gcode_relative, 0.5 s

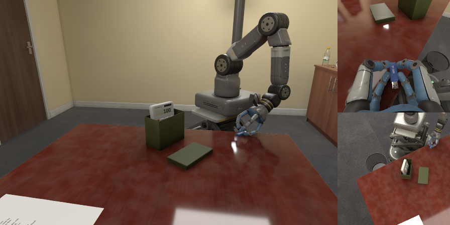R 264 -176 21, -14 -79 -60, -63 54 -56, 25, tips 0 -19 121, 16 0 120, 0 20 121, -19 0 121. Camera 789 -906 390, -78 54 -32, 58 82 -1

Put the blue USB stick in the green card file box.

G91 G1 X0.0 Y-1.2 Z39.4 A-0.8 B-1.8 C-2.4 S10.4
